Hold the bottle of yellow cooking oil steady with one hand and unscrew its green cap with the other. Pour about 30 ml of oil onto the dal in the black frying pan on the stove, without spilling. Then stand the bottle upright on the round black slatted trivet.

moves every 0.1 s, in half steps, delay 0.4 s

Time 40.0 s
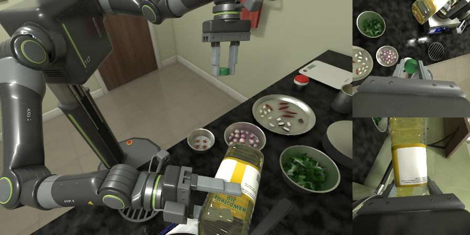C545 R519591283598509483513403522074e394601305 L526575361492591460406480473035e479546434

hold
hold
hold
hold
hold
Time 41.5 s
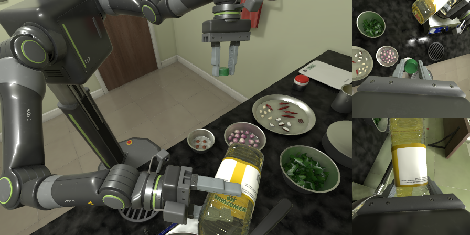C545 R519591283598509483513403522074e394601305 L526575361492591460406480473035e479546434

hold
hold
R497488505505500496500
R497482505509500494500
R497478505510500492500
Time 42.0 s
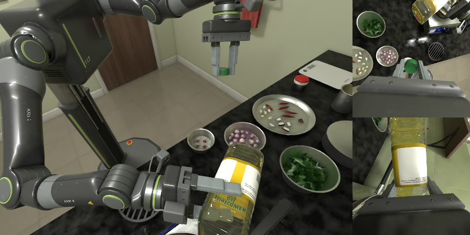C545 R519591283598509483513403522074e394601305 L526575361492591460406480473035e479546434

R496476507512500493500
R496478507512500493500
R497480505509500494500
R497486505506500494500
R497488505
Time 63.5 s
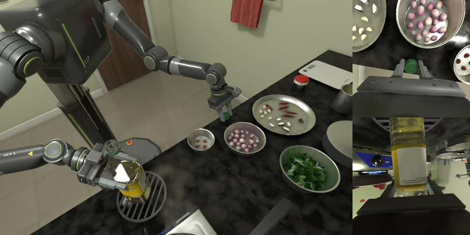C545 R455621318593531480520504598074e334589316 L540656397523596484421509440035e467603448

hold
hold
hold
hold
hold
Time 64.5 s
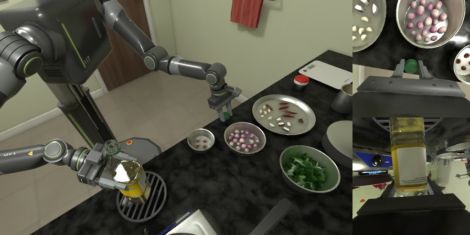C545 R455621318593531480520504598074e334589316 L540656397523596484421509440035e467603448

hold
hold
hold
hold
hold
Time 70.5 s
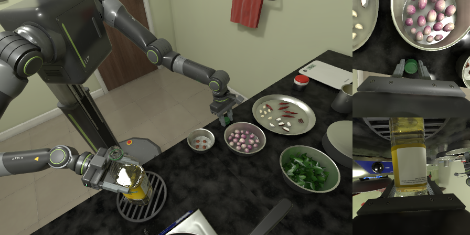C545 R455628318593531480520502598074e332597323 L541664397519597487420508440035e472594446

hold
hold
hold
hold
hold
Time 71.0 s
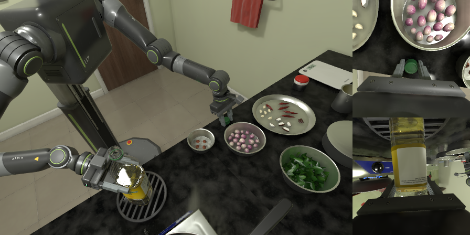C545 R455628318593531480520502598074e332597323 L541664397519597487420508440035e472594446

hold
hold
hold
hold
hold
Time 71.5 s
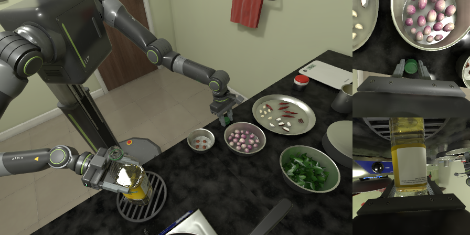C545 R455628318593531480520502598074e332597322 L541664397519597487420508440035e472594446

hold
hold
hold
hold
hold
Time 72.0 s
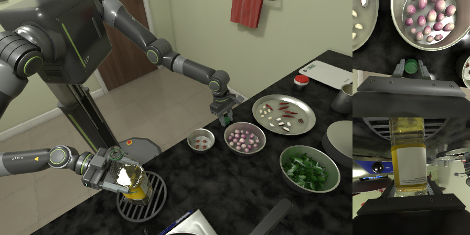C545 R455628318593531480520502598074e332597322 L541664397519597487420508440035e472594446

hold
hold
hold
hold
hold
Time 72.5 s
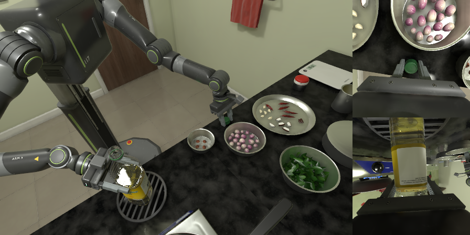C545 R455628318593531480520502598074e332597322 L541664397519597487420508440035e472594446

hold
hold
hold
hold
hold
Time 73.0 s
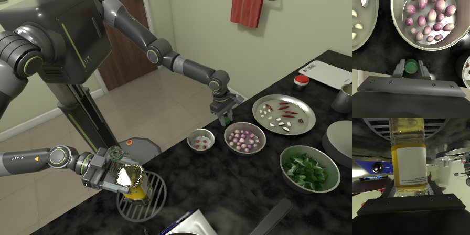C545 R455628318593531480520502598074e332597322 L541664397519597487420508440035e472594446

hold
hold
hold
hold
hold
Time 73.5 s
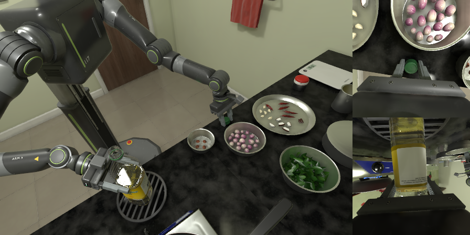C545 R455628318593531480520502598074e332597322 L541664397519597487420508440035e472594446

hold
hold
hold
hold
hold
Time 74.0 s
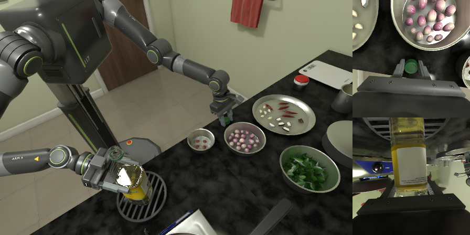C545 R455628318593531480520502598074e332597322 L541664397519597487420508440035e472594446

hold
hold
hold
hold
hold
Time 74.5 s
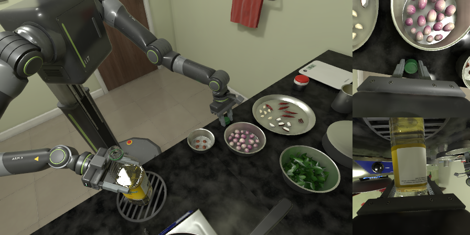C545 R455628318593531480520502598074e332597322 L541664397519597487420508440035e472594446

hold
hold
hold
hold
hold
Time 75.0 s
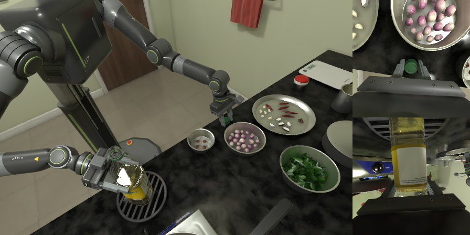C545 R455628318593531480520502598074e332597322 L541664397519597487420508440035e472594446

hold
R498496503500500500500
hold
hold
hold
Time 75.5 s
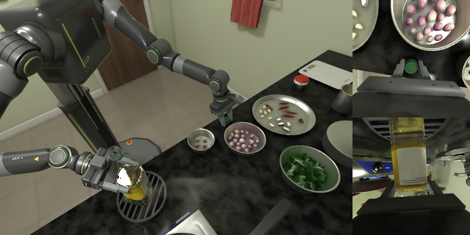C545 R455628318593531480520502598074e332597322 L541664397519597487420508440035e472594446

hold
hold
hold
hold
hold
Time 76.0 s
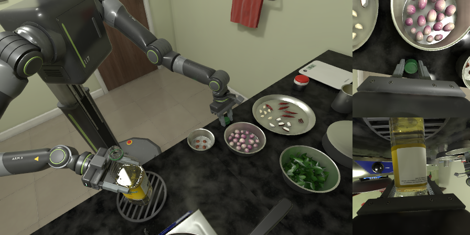C545 R455628318593531480521502598074e332597322 L541664397519597487420508440035e472595446

hold
hold
hold
R499498502500500500532 L495500504499500502523
hold
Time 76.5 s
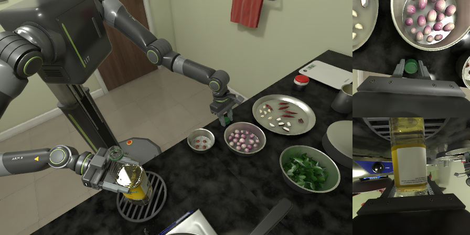C545 R455628318593531480521502598074e332597322 L541664397519597487420508440035e472595446

hold
hold
hold
hold
hold
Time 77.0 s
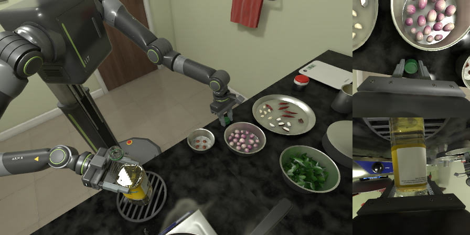C545 R455628318593532480521502598074e333597322 L541664397518597487420507440035e473594446

hold
R496498502
R493498503 L496494502
R488498504 L495488504499500497500
R472496506 L495472504498500496500
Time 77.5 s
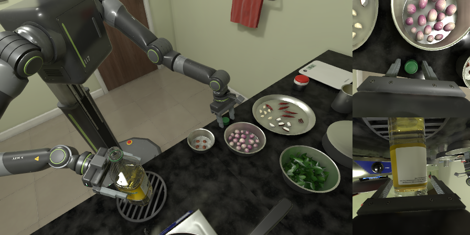C545 R455628318593531480520502598106e333597322 L541664397518597487420507440058e473594446

R456490509 L491458506496500495500
R444486513498500499500 L489444514494500491500
R439484513 L486436522492500490500
R436484514 L484430532493500488500
R439484513500500500500 L479430539492500487500
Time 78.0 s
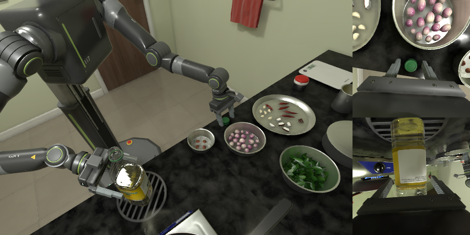C545 R451628319593532480521502598106e330594322 L540660397520597486420507440058e470598447

R444484513 L479436539492500487500
R452486512 L482444536493500488500
R468490508 L488460526495500492500
R482494505 L494478513
L498492506
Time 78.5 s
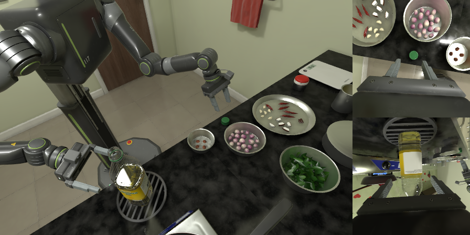C545 R434624322593532480520503598106e320575320 L536642404530593478421511439058e459611450

hold
hold
L498498503498500499500
hold
R498498503
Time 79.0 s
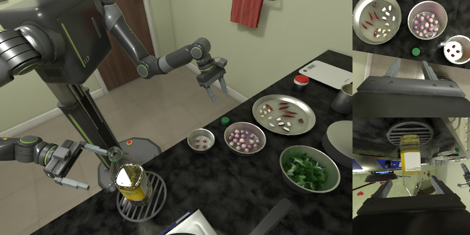C545 R428622323593531480520503598106e318565320 L534635409534591476422513439058e455615452

L499498502
hold
L499498502
R497500501 L500498500
hold
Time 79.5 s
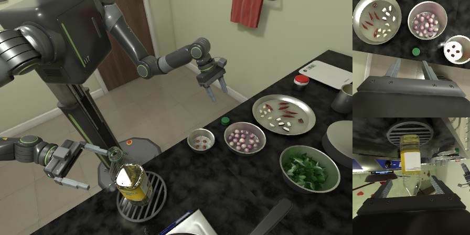C545 R428622323593531480521503598106e317566320 L534635409535590475422513439058e455615452

hold
hold
hold
hold
hold
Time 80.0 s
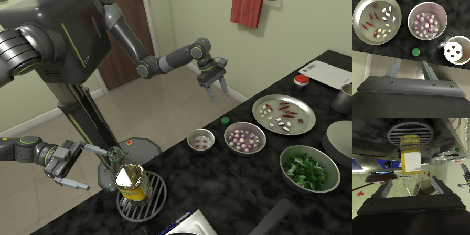C545 R428622323593531480521503598106e317566320 L534635409535590475422513439058e455615452

hold
hold
hold
hold
hold
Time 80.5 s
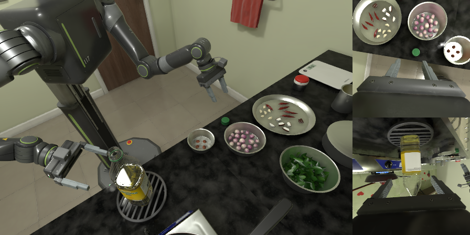C545 R428622323593531480521503598106e317566320 L534635409535590475422513439058e455615452

hold
hold
hold
hold
hold
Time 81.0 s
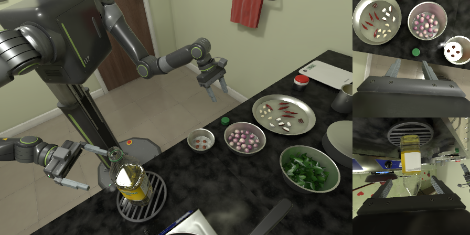C545 R428622323593531480521503598106e317566320 L534635409535590475422513439058e455615452

hold
hold
hold
hold
hold
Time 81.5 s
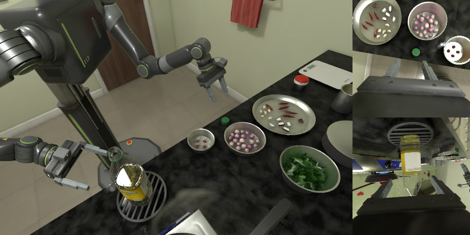C545 R428622323593531480521503598106e317566320 L534635409535590475422513439058e455615452

hold
hold
hold
hold
hold
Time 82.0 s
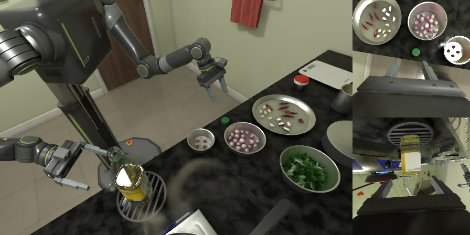C545 R428622323593531480521503598106e317566320 L534635409535590475422513439058e455615452

hold
hold
hold
hold
hold
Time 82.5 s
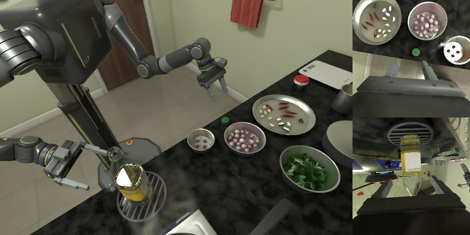C545 R428622323593531480521503598106e317566320 L534635409535590475422513439058e455615452

hold
hold
hold
hold
hold
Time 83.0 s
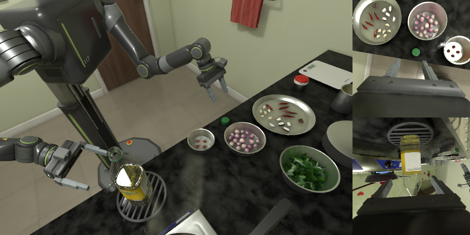C545 R428622323593531480521503598106e317566320 L534635409535590475422513439058e455615452

hold
hold
hold
hold
hold
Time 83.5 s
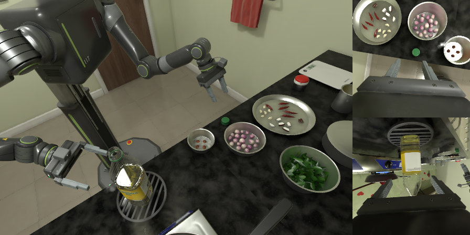C545 R428622323593531480521503598106e317566320 L534635409535590475422513439058e455615452

hold
hold
hold
hold
hold
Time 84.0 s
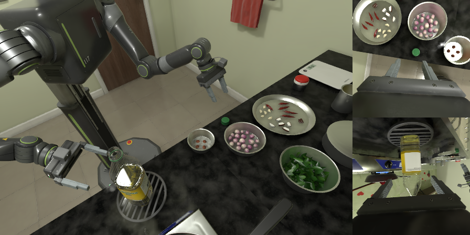C545 R428622323593531480521503598106e317566320 L534635409535590475422513439058e455615452

done
